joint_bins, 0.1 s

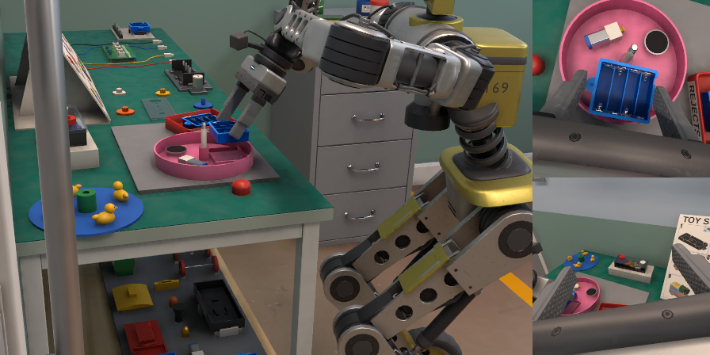R joints 58 41 -15 138 -122 73 19, 420 -109 300, 77 64 -7, 63 -74 22, 110. L joints 111 42 -99 126 -108 91 99, 440 156 79, 54 15 -83, 27 -96 0, 75. Torso joints 234. Base. Camera 458 1466 514, -6 -92 -38, -100 5 3

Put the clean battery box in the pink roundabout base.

128 128 128 128 128 128 128 255 125 128 126 128 124 126 130 164 128 128 128 128
